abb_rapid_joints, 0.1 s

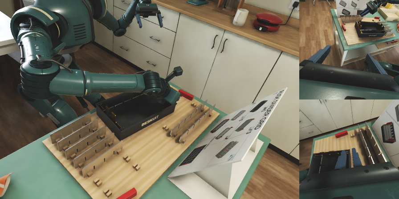R joints 97 56 -105 91 -55 37 -42, 577 -190 130, 40 66 -63, 85 -53 -1, 19. L joints 18 45 25 130 -84 97 -15, 377 256 228, 46 -69 -56, -83 -55 0, 110. Torso joints 294. Base. Camera 556 -855 633, -9 77 -63, 97 21 12
T_ROB_R: MoveAbsJ [97.0,56.4,-104.7,91.4,-54.8,37.4,-41.6], vmax, fine, tool0;
T_ROB_R: g_MoveTo 18.7;
T_ROB_L: MoveAbsJ [17.7,44.8,24.5,130.3,-83.8,96.9,-14.6], vmax, fine, tool0;
T_ROB_L: g_MoveTo 110.0;
Set_torso [294.0];
Set_base [0.0,0.0,0.0];

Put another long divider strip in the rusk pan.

T_ROB_R: MoveAbsJ [91.3,48.2,-99.3,75.4,-48.8,43.1,-51.9], vmax, fine, tool0;
Set_base [-0.1,0.0,0.0];
